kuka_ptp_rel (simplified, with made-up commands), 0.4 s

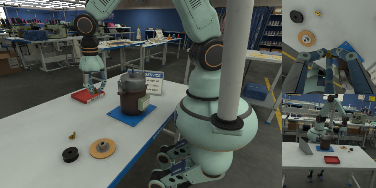R joints -23 17 112 -5 42 116, 391 176 202, 0 0 -100, 2 -100 0, 13, tips 0 -15 147, 11 6 147, -13 8 147. Torso joints 241. Base. Camera 18 650 467, 29 -85 -44, -94 -34 3

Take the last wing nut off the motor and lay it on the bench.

PTP_REL {A1 -0.66, A2 11.70, A3 -0.78, A4 -1.84, A5 -10.80, A6 2.82}
GRIP(0.0)
SET_index({index_x 1.0, index_y -0.1, index_z 0.9})
SET_middle({middle_x 0.2, middle_y -1.1, middle_z -0.3})
